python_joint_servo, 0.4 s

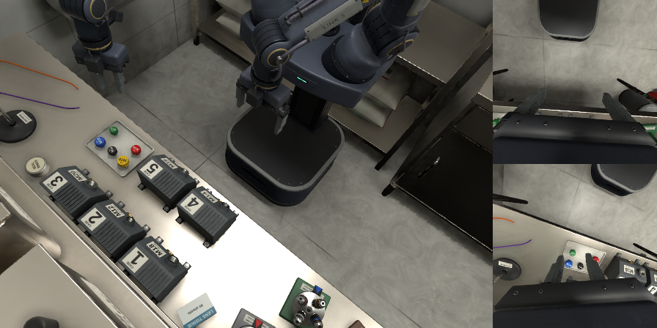R joints 15 50 24 63 -37 70 -13, 616 -252 153, 6 7 -100, -43 90 4, 41. L joints -23 33 -3 102 -21 54 35, 437 85 164, 0 0 -100, 0 100 0, 110. Torso joints 467. Camera 893 351 840, -42 -26 -87, -64 77 8
right.servo_j([0.260, 0.868, 0.416, 1.102, -0.638, 1.227, -0.224])
right.gripper.move(0.041)
left.servo_j([-0.409, 0.570, -0.047, 1.788, -0.374, 0.948, 0.612])
left.gripper.move(0.110)
torso.move(0.467)

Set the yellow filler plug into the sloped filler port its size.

right.servo_j([0.121, 1.141, 0.430, 0.803, -0.696, 1.220, -0.422])
